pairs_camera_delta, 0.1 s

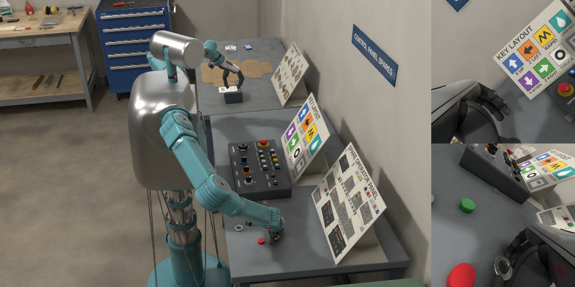R 239 378 1851, 6 85 53, 43 -50 75, 19, tips 17 23 106, 17 69 107, 6 44 74. L 87 -289 2330, 6 85 52, -99 10 -4, 38, tips 15 -20 124, 24 -73 126, 6 -74 125. Base. Camera 1304, -6 -85 -53

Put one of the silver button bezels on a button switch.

R: position x=-1 y=+2 z=+0 rotation rx=-0.1 ry=-0.1 rz=+0.1 grip=-3 thumb thumb_x=+0 thumb_y=+2 thumb_z=-1 index index_x=+0 index_y=-2 index_z=-1 middle middle_x=+0 middle_y=+0 middle_z=-3 | L: position x=+0 y=+0 z=+0 grip=+1 thumb thumb_x=+0 thumb_y=+0 thumb_z=+0 index index_x=+0 index_y=+0 index_z=+0 middle middle_x=+0 middle_y=-1 middle_z=+0 | base forward=+0 left=+0 turn_left=+0.0
